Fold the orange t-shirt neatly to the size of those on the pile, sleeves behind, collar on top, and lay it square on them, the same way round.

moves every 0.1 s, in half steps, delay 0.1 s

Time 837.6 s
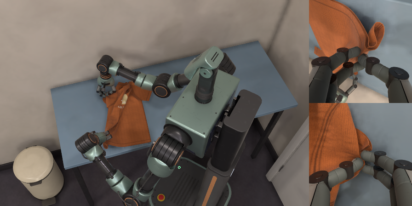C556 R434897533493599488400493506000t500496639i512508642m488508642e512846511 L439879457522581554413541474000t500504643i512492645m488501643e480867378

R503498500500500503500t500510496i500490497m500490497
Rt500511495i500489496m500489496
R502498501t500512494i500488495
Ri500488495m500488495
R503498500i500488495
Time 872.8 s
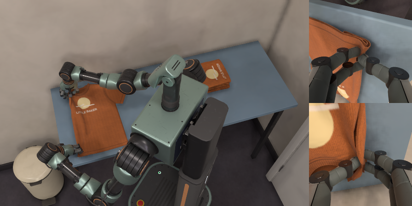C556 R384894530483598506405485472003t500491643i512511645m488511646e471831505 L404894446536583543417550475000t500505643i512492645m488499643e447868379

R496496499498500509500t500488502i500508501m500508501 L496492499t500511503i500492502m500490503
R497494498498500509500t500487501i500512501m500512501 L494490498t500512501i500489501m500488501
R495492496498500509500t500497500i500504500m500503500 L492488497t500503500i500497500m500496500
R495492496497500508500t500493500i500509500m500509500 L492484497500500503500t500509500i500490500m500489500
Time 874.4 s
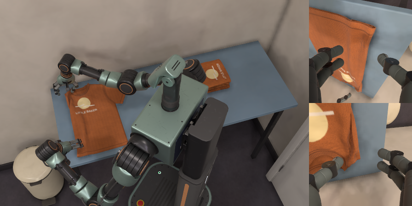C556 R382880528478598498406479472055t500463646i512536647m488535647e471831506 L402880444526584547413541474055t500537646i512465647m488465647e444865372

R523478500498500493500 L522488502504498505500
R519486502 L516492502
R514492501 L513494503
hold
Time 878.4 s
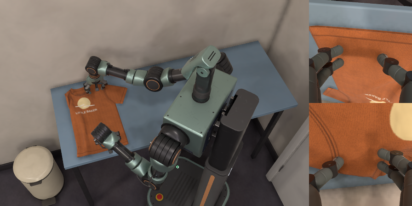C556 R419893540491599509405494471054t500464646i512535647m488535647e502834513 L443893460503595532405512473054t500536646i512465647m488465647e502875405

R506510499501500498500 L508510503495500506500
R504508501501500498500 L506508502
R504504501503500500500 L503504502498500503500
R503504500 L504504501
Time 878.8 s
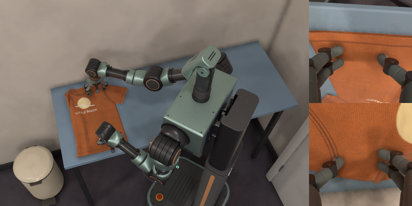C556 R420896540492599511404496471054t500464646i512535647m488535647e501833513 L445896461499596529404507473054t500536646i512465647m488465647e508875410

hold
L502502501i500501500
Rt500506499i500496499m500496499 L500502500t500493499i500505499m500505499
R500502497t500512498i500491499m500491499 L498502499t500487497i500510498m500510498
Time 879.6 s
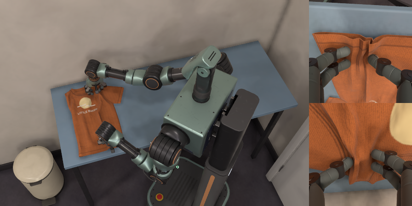C556 R419897540493599512404496471021t500483641i512522644m488521644e501831513 L444896461499596528404506473020t500516641i512479644m488479643e508875411

R498496499t500497502i500499501m500500501 L498498499t500504502i500500501m500499501
R498496499499500502500t500489505i500506503m500507503 L497498498501500498500t500511505i500493503m500493503
R498496499t500485505i500511503m500511503 L497498498t500515506i500490504m500490504
R500500497t500489504i500507503m500507503 L497498498500500497500t500510504i500493503m500493503
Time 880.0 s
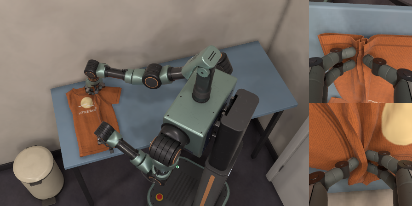C556 R418896540492599512404496471013t500486641i512516644m488516644e500830514 L443896461499596529404507474013t500514642i512484644m488483644e506875409

R500500497500500503500t500493502i500506502 L498500499t500506502i500494503m500497501
R500500497m500501500 L496500499t500501501i500497501
R500502497t500504499i500496499m500495498 L496502499501500498500t500497499i500502499m500504499
R498502499t500512497i500490497m500490497 L496502499t500491497i500507498m500508498
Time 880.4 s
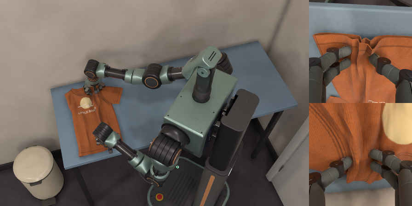C556 R417896539491599512405494471029t500477645i512523647m488523647e500829513 L442896460501596529404508474028t500523645i512477647m488477647e504875408

R498502499499500502500t500520493i500484495m500485495 L497502498501502498500t500484494i500514496m500513496
R498500499t500520492i500484495m500484495 L497500498500502497500t500479491i500518494m500517494
R500498497t500516494i500486496m500486496 L497498498t500483493i500515495m500514495
R500496497500500503500 L496498499501500498500t500489496i500511497m500511497
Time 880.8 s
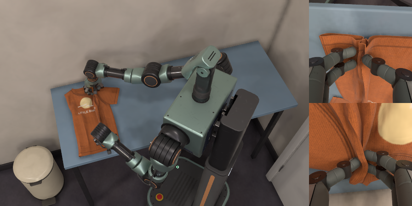C556 R416897539490599511405494471001t500493640i512511643m488511643e499828514 L441896460503596529404510475002t500508640i512488643m488489643e501875406

R500498497t500510496 L497498500502500497500m500508498
R500498497500498503500t500512494i500489496m500490496 L498498499501502496500t500491497i500511497m500508498
R498498499498498503500t500514493i500488495m500488495 L497500498501502496500t500489495i500513495m500509497
R498500499i500487495 L496500499501500496500t500489495i500514495m500509497
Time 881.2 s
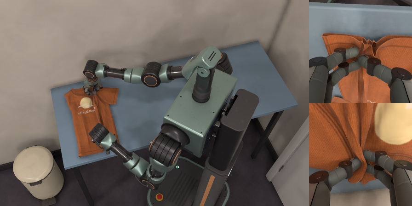C556 R415896539489599511405493471000t500493641i512510644m488510644e499827514 L440896460505595530404513475000t500504640i512490644m488494642e498875405

L496500499t500489494i500514494
R501498498502500501500m500487495 Lt500489494i500515494m500509496
R501498498t500515493i500487495 Lt500489495
L501500498
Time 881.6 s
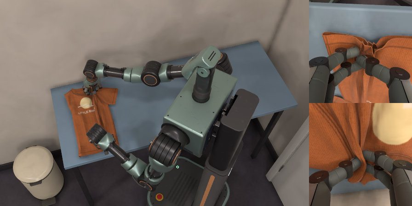C556 R414897538488599511405491470000t500493641i512510644m488509644e498827514 L439896459507595530404515475000t500502640i512490645m488498642e496875403

Ri500486494
Rt500516492m500486494 L500500500t500488494i500516493m500508497
hold
Lm500509496
Ri500485494 Lt500488493i500518492m500510495
Rt500516491
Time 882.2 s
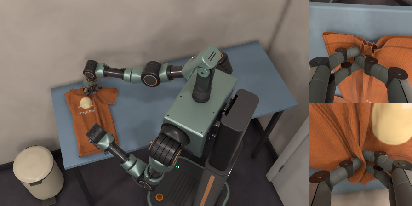C556 R414896538487599511405491470000t500493642i512509645m488509645e498826514 L439896459507595530404515475000t500501641i512490646m488498643e496875403

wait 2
Rt500517491
R503498500m500485494 L501500498
R503494500497502500500 L500496500503498500500
R501488498494502501500 L500490500503496500500t500487493
R501482498494500501500i500485493m500485493 L500486500503494500500
R502478497496500502500 L499480502504494501500
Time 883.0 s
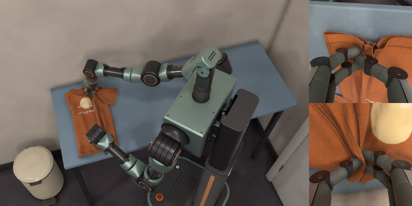C556 R414896538487599509405491471000t500493643i512509645m488509645e498826515 L439895459507595531405515474000t500500640i512491646m488498643e495875402

R504478498 L499478502506496502500i500518492
R502478497i500485493 L498478499506498502500m500510496
R500478497 L498480499506500502500m500510495
R498478496 L497480500506500502500t500487492i500518491m500511495
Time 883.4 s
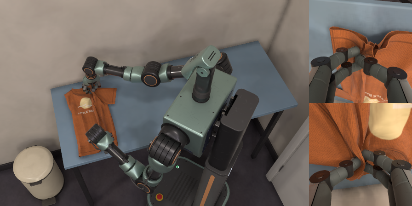C556 R413892538487599507405489471000t500493643i512509645m488509645e499827514 L438891459505594535405516472000t500500641i512491646m488498643e494874400

R500480497 L497482500504498501500i500519491
R501486498i500485493 L498488499504498501500
hold
Lt500486492
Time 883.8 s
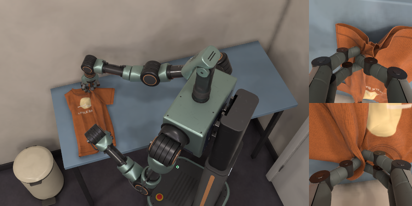C556 R412888537487599507405489471000t500493643i512509645m488509645e498825514 L437888459504592538405516471000t500500641i512491647m488499643e491874397

R504498498
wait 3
Lm500511494
R503496500 L501496498
R503492500497500500500 L500492500500500503500
R502488501496500502500 L498488499501500506500
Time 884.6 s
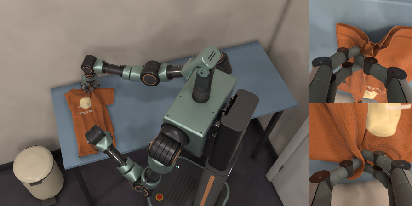C556 R412888537487599507405489471000t500493643i512509645m488509645e498825514 L437888459504592539405516471000t500500641i512491647m488499643e491874397

R500484500495500504500 L498486499501500508500
R498480499495500506500 L497482498501500511500
R497476498494500508500 L494476498502500514500
R496474499494500508500 L492474497501500516500
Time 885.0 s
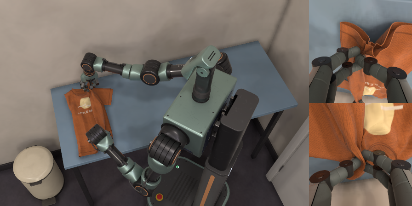C556 R411885537484599504405486472000t500493643i512509645m488509645e498825515 L436886459498592539405510472000t500500641i512491647m488499643e492874396

R493472499494498508500 L491472495499500514500
R491470498494498511500 L490472497498500516500
R490470497496500512500 L488470496498500516500
R489472494497500510500 L488472496496500515500
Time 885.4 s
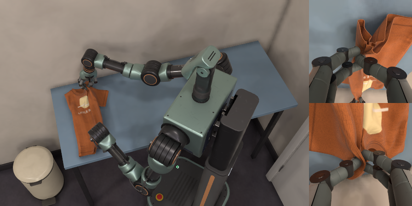C556 R409880536478598499406479472000t500493643i512509645m488508645e499827515 L433880458488591539404499472000t500500641i512491647m488499643e492874398

R488472493497500510500 L488470496496500515500
R486472495497500510500 L488472496495500516500
R485474496497500510500t500517491 L485474496495500516500
R484474495497500510500 L484474495495500516500
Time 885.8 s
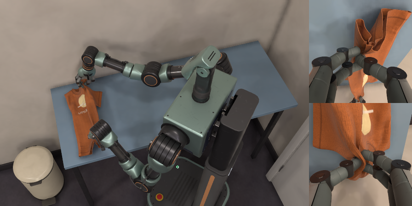C556 R406874535471596497408471473000t500493643i512508645m488508645e499828515 L430874457478591536405488472000t500500641i512491647m488499643e492874402

R484474495497500510500 L482474494495500516500
R482474494497500510500i500485493m500485493 L482476494495500516500
R481476495497500510500 L479478494496498515500
R481478492497500510500 L479480494496498515500
